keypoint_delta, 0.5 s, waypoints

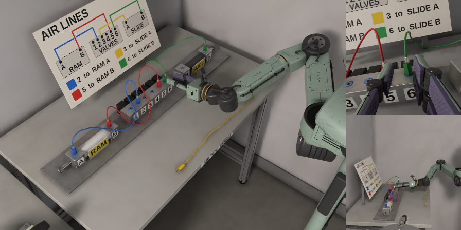R 7 962 1111, -76 16 63, 65 18 74, 28. Base. Camera 1879, 0 72 69, 100 0 0

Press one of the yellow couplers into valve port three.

R512435442519585479529614451 B500500500
